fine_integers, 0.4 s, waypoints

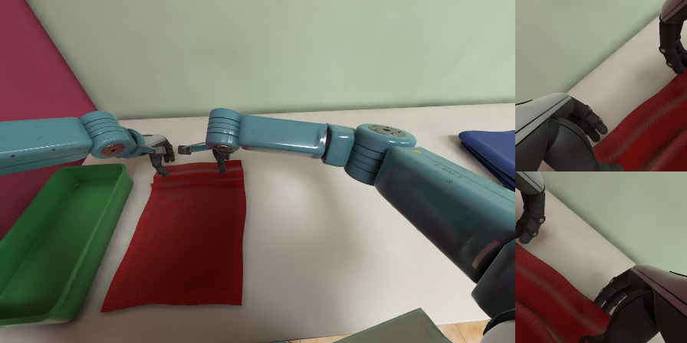R 606 -41 859, 1 8 -100, 98 -21 0, 43, tips 15 18 124, 21 76 126, 4 76 126. L 641 117 859, -2 -8 -100, -98 21 0, 44, tips 15 -17 124, 21 -77 125, 4 -76 125. Base. Head -16 48. Camera 171 -22 1294, 64 -18 -74, -28 -96 0
60616,-4093,85909,-23962,-19423,-976,4348,1522,1756,12416,2129,7583,12570,405,7624,12555,64090,11694,85950,19341,-23845,803,4416,1527,-1744,12422,2096,-7671,12519,375,-7649,12542,0,0,0,-2802,8389

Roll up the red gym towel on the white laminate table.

61400,-4131,84925,-23952,-19445,-1176,5217,1504,1336,12417,2129,8041,12569,404,8040,12556,64890,11547,84918,19343,-23858,803,5262,1519,-1213,12423,2097,-8069,12518,373,-8108,12544,-10,-18,0,-2806,8390
